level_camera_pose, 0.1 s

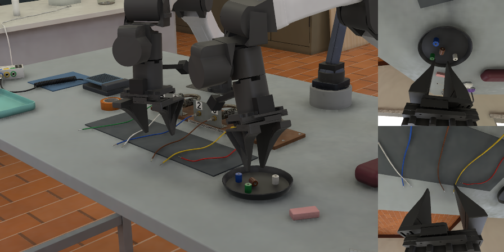R -77 423 1196, -3 99 -12, 92 -2 -40, 56. L 95 426 1006, 15 95 -29, 94 -4 34, 26. Camera 1293, -1 33 94, 100 4 0
R481606549497599488592498460056 L524606501515595471594496534026

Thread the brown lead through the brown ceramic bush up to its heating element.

R481607549497599488592498460020 L524608502515595472594495534025
